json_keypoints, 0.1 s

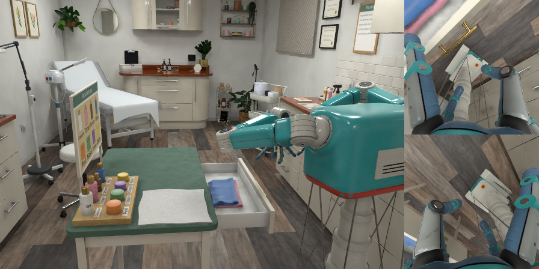R 344 -58 889, -1 0 -100, -99 13 1, 50, tips 0 -32 123, 96 0 108, 0 31 123, -92 0 112. L 349 165 890, 0 -1 -100, 99 -13 0, 49, tips 0 31 123, 96 0 109, 0 -31 123, -95 0 109. Base. Camera -828 999 1426, 89 -35 -29, -36 -93 2
{"right": {"points": [345.2, -58.6, 1009.1, 378.9, -63.0, 888.9, 309.9, -53.8, 889.4], "thumb": [0.0, -31.6, 123.1], "index": [96.0, 0.0, 108.5], "middle": [0.0, 31.5, 123.2], "ring": [-92.0, 0.0, 112.2]}, "left": {"points": [349.2, 165.6, 1009.8, 383.0, 160.5, 889.7, 314.1, 169.3, 890.0], "thumb": [0.0, 31.4, 123.0], "index": [96.3, 0.0, 108.5], "middle": [0.0, -31.5, 123.0], "ring": [-95.5, 0.0, 109.3]}, "base": [0.0, 0.0, 0.000]}

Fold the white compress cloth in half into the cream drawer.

{"right": {"points": [342.5, -59.1, 1010.3, 376.5, -63.4, 890.2, 307.4, -54.2, 890.5], "thumb": [0.0, -31.0, 122.8], "index": [96.6, 0.0, 107.6], "middle": [0.0, 31.0, 123.3], "ring": [-95.9, 0.0, 108.3]}, "left": {"points": [346.6, 165.1, 1011.2, 380.7, 160.1, 891.1, 311.9, 168.9, 891.3], "thumb": [0.0, 31.5, 123.0], "index": [96.0, 0.0, 108.8], "middle": [0.0, -31.4, 123.0], "ring": [-96.5, 0.0, 108.7]}, "base": [2.6, -1.4, 0.028]}
